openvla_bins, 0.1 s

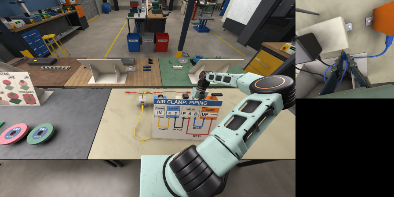R 365 87 805, -9 84 54, 100 6 7, 15. Base. Head 0 49. Camera 728, 0 -66 -75

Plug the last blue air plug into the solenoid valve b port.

129 127 129 129 127 127 0 128 128 128 128 128
